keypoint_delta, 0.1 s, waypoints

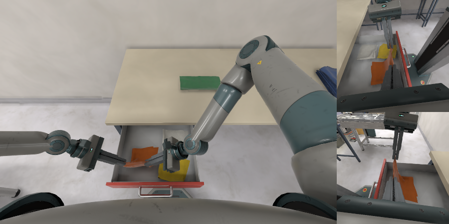R -91 653 173, -73 68 -7, 1 10 99, 3. L -206 645 173, 68 73 -7, 0 -10 -100, 3. Base. Head 0 55. Camera 1510, 0 82 57, 100 0 0

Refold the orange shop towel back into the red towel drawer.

R501513470500501506500500497 L500513470500502506500501497 B500500500 E498499
